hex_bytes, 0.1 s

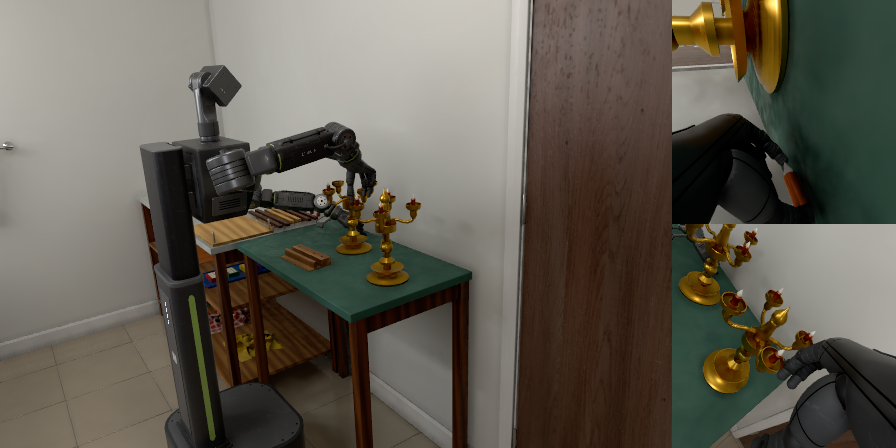R 43 363 1448, 0 100 0, 61 0 79, 55, tips 13 5 105, 20 73 106, 5 73 105, -8 34 55, -17 33 50. L 59 680 2086, 65 67 36, -49 0 87, 29, tips 13 -10 105, 12 -67 106, 6 -37 60, -8 -34 53, -18 -33 48. Base. Camera 695, -2 29 96, 100 6 0

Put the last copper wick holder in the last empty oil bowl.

80080080080080080050E80080080080080080080080080080080080080080080084985F7AE800800800D23800800800800800800800800800800800800800800800800800800
